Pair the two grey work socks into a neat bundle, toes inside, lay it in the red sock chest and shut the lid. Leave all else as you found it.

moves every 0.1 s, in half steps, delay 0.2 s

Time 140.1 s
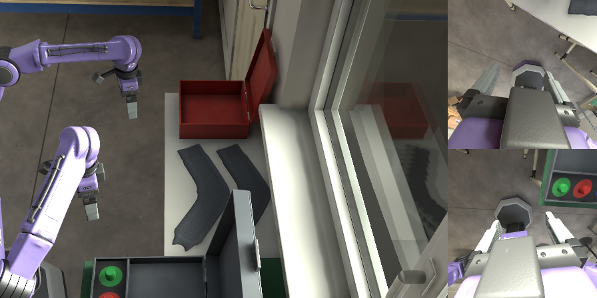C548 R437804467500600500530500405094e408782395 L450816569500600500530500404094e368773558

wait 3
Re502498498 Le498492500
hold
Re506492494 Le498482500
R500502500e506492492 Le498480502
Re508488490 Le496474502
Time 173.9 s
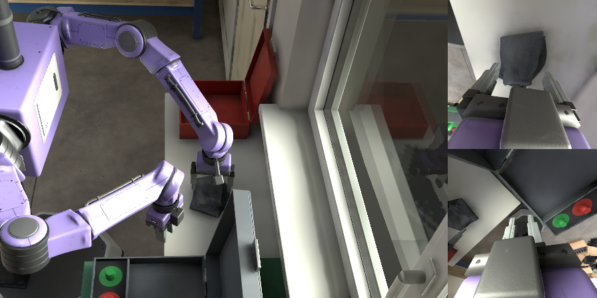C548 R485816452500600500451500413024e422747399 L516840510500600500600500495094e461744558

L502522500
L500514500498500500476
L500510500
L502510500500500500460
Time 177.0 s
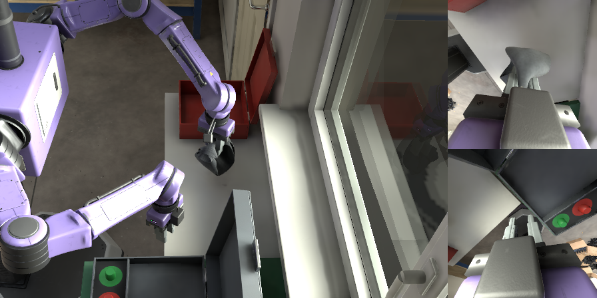C548 R485816452500600500451500413024e422747399 L517823535500600499586499449019e460727582

L499500632500570500500
L499500632502570502500e476518607
L499502630502570502500
L499508628502568500500
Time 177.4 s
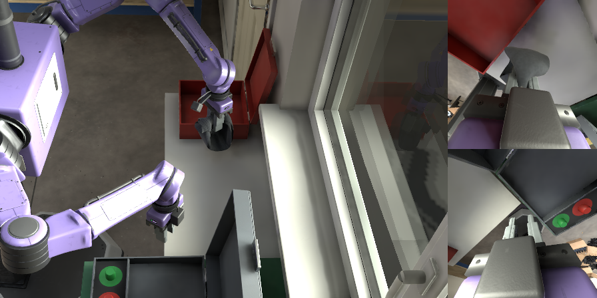C548 R485816452500600500451500413024e422747399 L517822559500600500555499417019e458725602

L499526622500556500500
L499546612500542500500e477542565
L500576588e492552544
L501594562502510500500e507554520
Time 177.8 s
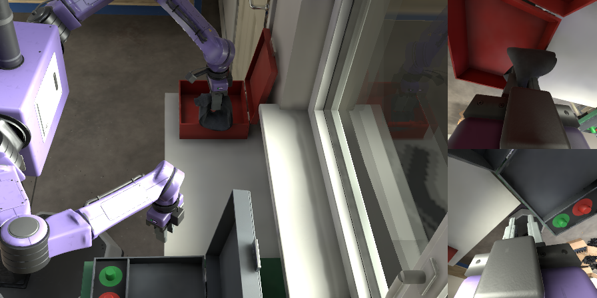C548 R485816452500600500451500413024e422747399 L517823583500600499516499401019e452730620

L501596534e516550503
L499584514
L500560504
L500538500
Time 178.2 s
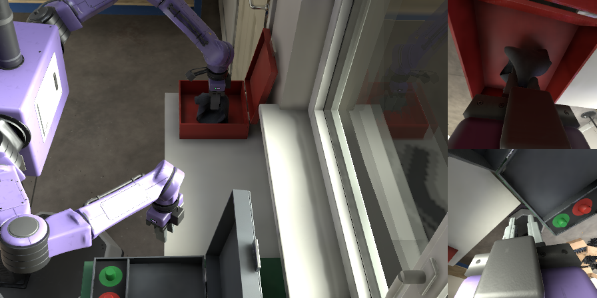C548 R486816452500600500451500413024e422747399 L518839596499600500506500400019e453740625

L500518500
hold
hold
hold
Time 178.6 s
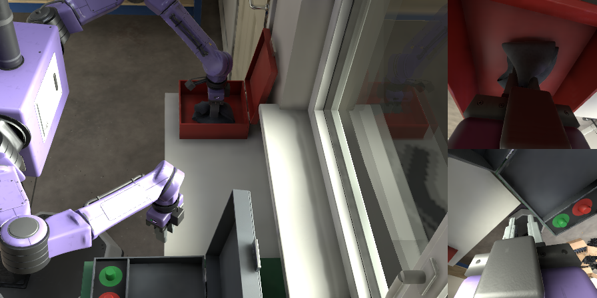C548 R485816452500600500451500413024e422747399 L518847597500600500506500400019e455744624

L498504500500500500540
L498504500500500500540
L500496500500500500540
L500480500500500500535
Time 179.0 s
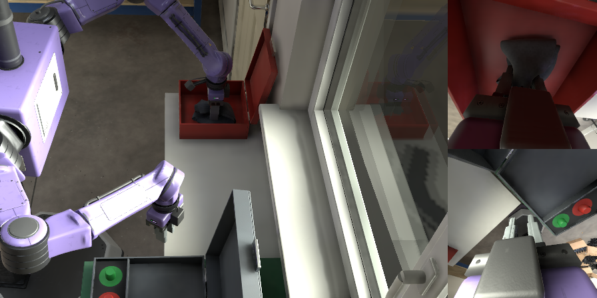C548 R485816452500600500451500413024e422747399 L518848597500600500506500400054e455744624

L502456500
L502436500
L504410500e477462515
L504392500
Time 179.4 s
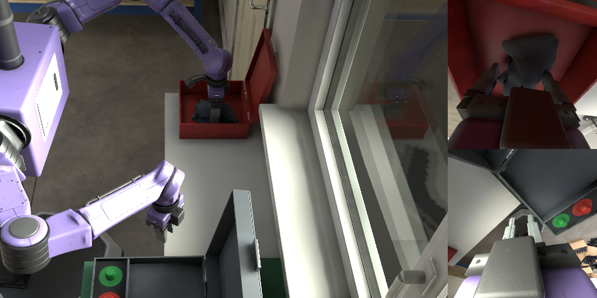C548 R486816452500600500451500413024e422747399 L518843597500600500506500400094e454742625

L508380500500500494500
L510376500500500488500
L514376501501500482500e457452520
L520378503501500480500e459458518
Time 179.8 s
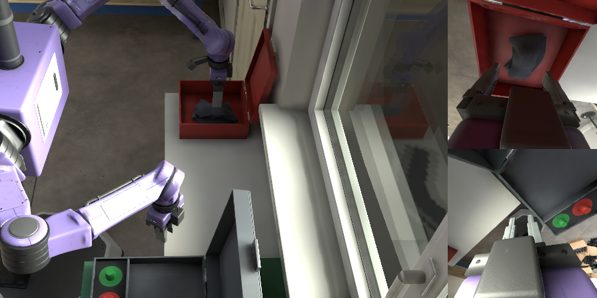C548 R486816452500600500451500413024e422747399 L519823597503600500506500400094e449734627

L532380503501500478500e468464509
L544384504503500478500e476466499
L556388504503498476500e488472490
L568392505503500476500e501478482
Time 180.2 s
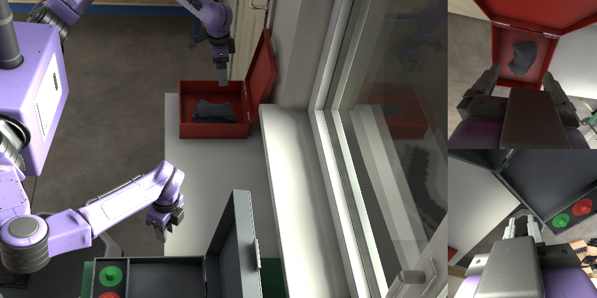C548 R485816452500600500451500413024e422747399 L523801597516599501506500400094e441725631

L580402505501500476500
L588410508501500478500
L588424508501500478500
L580438507503500480500
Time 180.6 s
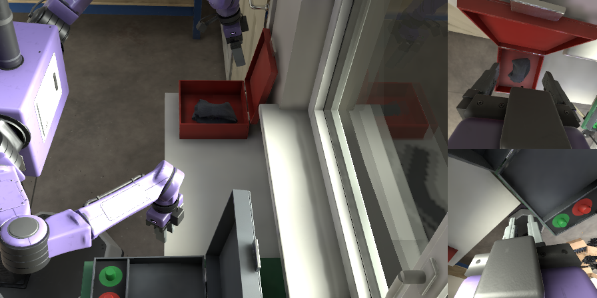C548 R485816452500600500451500413024e422747399 L536781598530595502506500400094e441721628

L562458505503500484500
L542474504
L522488503500500494500
hold
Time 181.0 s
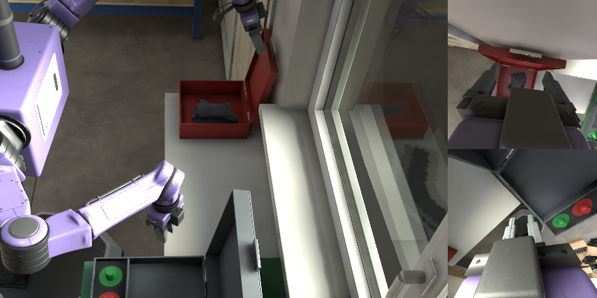C548 R486816452500600500451500413024e422747399 L550770599541591503506500400094e446720620

hold
hold
L516516499
L532530497500502500500
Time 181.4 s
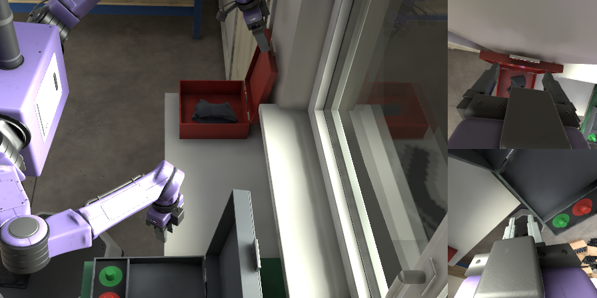C548 R485816452500600500451500413024e422747399 L552769599542591503506500400094e447721619

L538532498
L534522501
L522510501
L512502502
